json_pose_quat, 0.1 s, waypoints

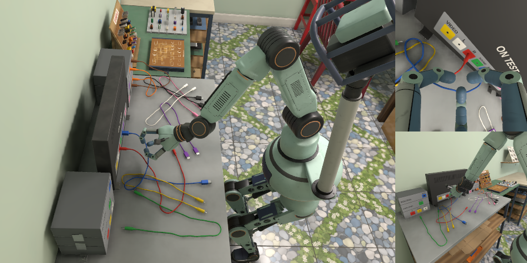R 552 76 117, 79 -12 -60, 8 -95 29, 22, tips 0 -19 133, 16 10 133, -16 10 133. Base. Camera 481 932 1123, -9 -68 -73, -100 4 9
{"arm": {"position": [0.552, 0.076, 0.117], "rotation": [0.115, 0.888, 0.099, 0.434], "gripper": 0.022, "thumb": [0.000, -0.019, 0.133], "index": [0.016, 0.010, 0.133], "middle": [-0.016, 0.010, 0.133]}, "base": [0.000, 0.000, 0.000]}

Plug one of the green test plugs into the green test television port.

{"arm": {"position": [0.529, 0.174, 0.095], "rotation": [0.145, 0.917, 0.056, 0.367], "thumb": [0.000, -0.020, 0.133], "index": [0.016, 0.009, 0.132], "middle": [-0.017, 0.009, 0.132]}}
